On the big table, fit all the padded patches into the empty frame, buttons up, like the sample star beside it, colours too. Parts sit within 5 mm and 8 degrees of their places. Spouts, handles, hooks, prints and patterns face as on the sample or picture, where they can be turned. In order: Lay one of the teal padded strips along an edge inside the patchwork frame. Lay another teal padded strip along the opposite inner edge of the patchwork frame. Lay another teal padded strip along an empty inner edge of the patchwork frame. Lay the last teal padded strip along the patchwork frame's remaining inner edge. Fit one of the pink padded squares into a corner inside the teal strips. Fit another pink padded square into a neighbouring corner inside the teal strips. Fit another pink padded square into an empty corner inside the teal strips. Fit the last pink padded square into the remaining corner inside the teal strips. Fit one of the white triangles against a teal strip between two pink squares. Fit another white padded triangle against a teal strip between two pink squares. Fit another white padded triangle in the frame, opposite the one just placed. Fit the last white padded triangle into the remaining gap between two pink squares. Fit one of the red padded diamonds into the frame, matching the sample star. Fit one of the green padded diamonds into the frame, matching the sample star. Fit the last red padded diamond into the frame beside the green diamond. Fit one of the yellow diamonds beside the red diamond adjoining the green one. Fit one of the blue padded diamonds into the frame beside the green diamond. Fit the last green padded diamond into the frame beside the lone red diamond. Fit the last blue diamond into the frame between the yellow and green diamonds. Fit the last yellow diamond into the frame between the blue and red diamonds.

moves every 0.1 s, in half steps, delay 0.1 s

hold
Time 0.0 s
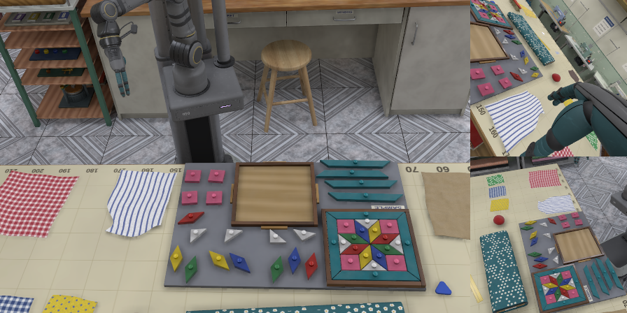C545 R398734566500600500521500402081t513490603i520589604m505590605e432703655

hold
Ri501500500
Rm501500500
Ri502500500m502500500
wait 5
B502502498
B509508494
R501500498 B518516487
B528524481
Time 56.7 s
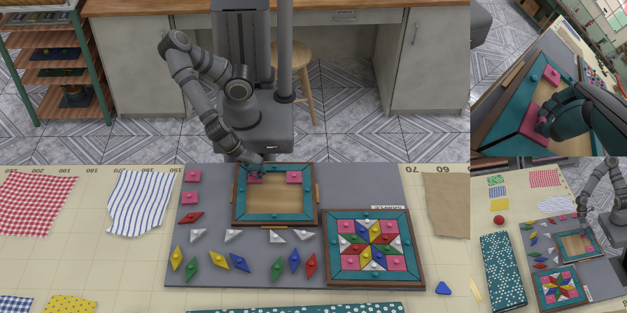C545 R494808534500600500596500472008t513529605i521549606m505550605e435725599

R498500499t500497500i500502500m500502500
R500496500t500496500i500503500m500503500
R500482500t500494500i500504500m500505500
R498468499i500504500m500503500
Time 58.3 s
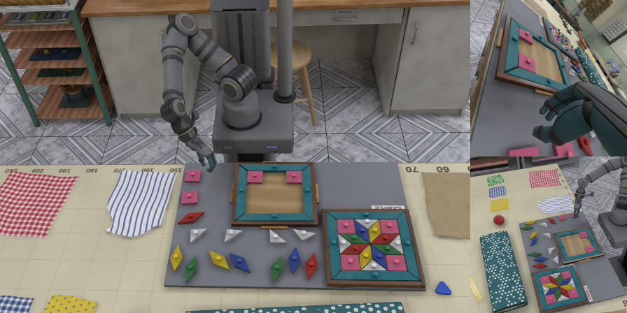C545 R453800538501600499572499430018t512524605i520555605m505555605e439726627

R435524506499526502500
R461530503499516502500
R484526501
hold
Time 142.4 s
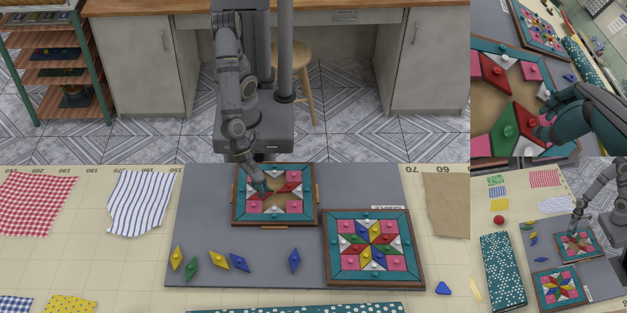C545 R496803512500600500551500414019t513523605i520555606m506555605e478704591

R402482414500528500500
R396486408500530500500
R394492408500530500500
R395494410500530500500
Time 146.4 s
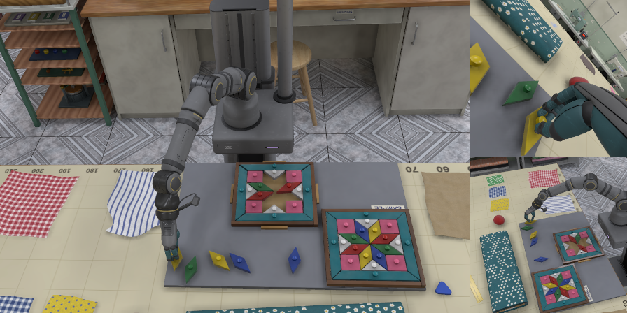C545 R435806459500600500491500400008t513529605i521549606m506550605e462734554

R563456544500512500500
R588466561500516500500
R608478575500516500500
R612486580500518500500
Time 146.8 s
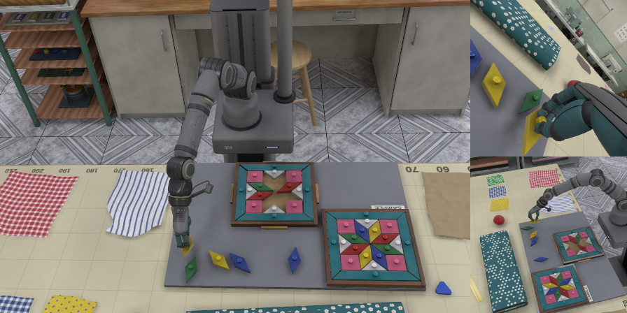C545 R446800466500600499483499401008t513529605i521549606m506550606e469724559

R612492580500518500500
R612494580502518501500
R615496579503518499500
R615500579503518499500
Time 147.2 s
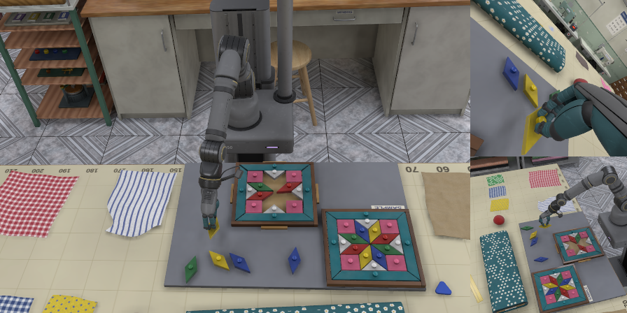C545 R465798479500600499473499404007t513529605i521549606m506550606e484713570

R615502579501518498500
R613504578500518500500
R613504578500518500500
R613506578502518501500
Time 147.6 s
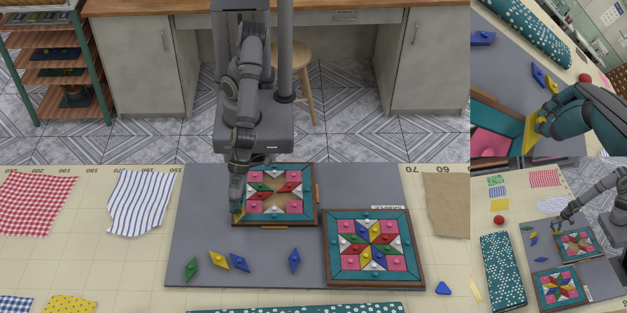C545 R484799493500600499463499407007t513529605i521549606m506550606e498708581

R603508571502516501500
R589512559500516500500
R562522542500512500500
R537530525m500497499
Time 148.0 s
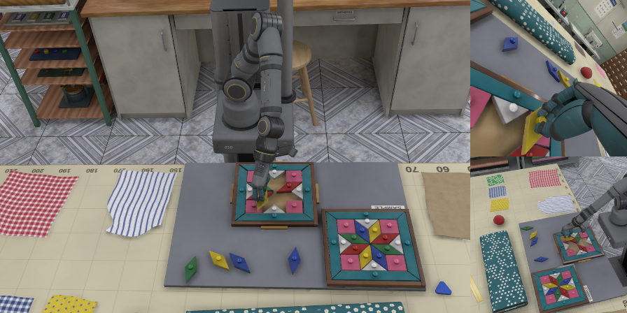C545 R501800504500600500455499411007t513529605i521549606m506550606e509708593

R515526510
R505516503
hold
hold
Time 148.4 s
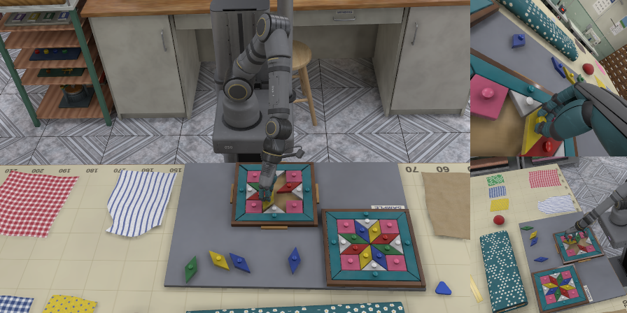C545 R504804507500600500453500412007t513529605i520549606m506549605e514711594

hold
R499500502500506500500
R501504503500510500500
R501510503
R500518500
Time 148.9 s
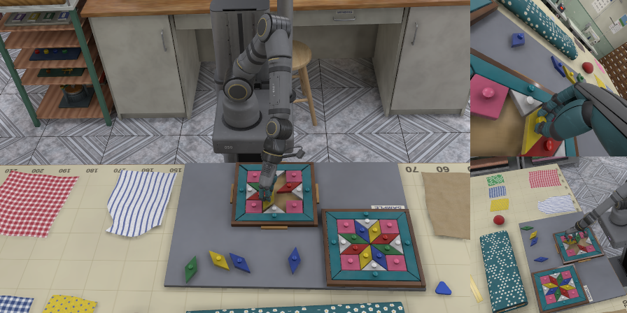C545 R505805507500600500451500413007t513529605i520549606m506549605e515711594

R498520499
R497518496
R496510496501498498500
R496506494
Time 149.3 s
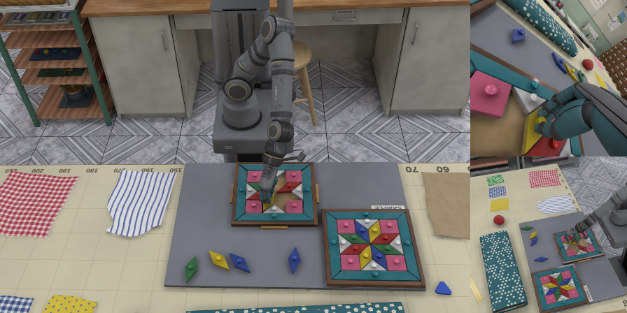C545 R505808507500600500449500414007t513529605i520549606m506549605e517713593

R496502496500496500500
R496502498500498500500
hold
R498502499
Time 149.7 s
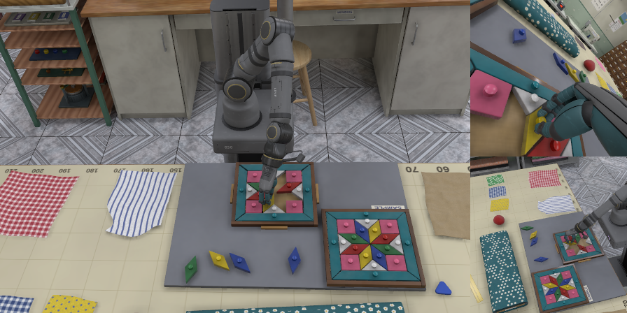C545 R504808506500600500450500413007t513529605i520548606m506549605e517713592

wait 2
Rt501503499i500498499m500499499
R498504499t501500500i500499500m500499500
R498502499t500499500i500501500m500501500
Rt500498500i500502500m500502500
R497500501t500498500i500503500m500503500
R497496501t500497500i500504500m500504500
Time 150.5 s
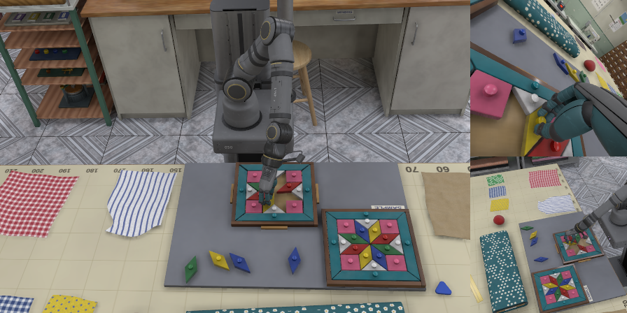C545 R505808506500600500450500413010t513527605i521550606m506550605e517713592

R497482501t500494500i500507500m500506500
R497468496t500496499i499505499m500503500
R493464483t500498499i499502499
R484470465
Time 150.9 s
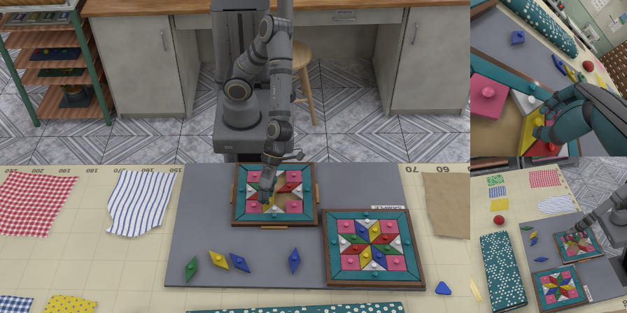C545 R504805506500600500450500413020t512523605i520556606m506555605e516712593

R471474432t500501500i500499500
R457476405
R448480385
R444488379
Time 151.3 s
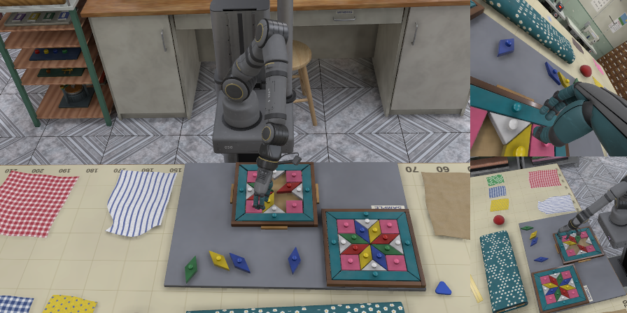C545 R500801495500600500450500413019t512524604i520555605m506555605e512712587

R445494377
R445500377
R445504377498498499500
R446508380
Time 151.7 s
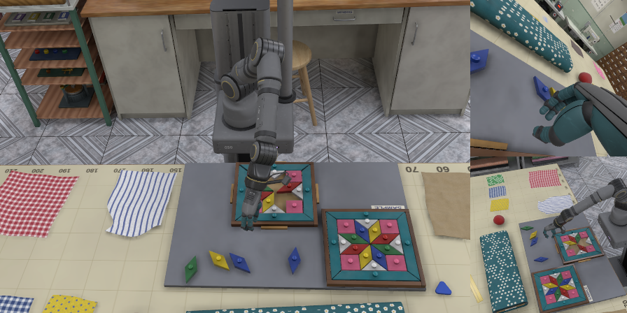C545 R491800474500600501450500413019t512524604i520555605m506555605e509718571

R450510388
R457514405
R470524434
R484532461
